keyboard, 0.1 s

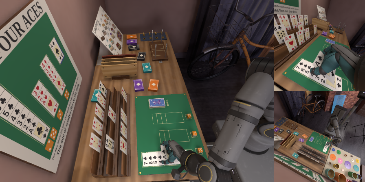R 77 610 173, -51 86 -2, -5 0 100, 28, tips 13 11 105, 12 66 105, 5 37 57. Base. Camera 1524, -3 77 64, 100 4 0

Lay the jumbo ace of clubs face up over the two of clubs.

> d17 f14 w2 l3 x15
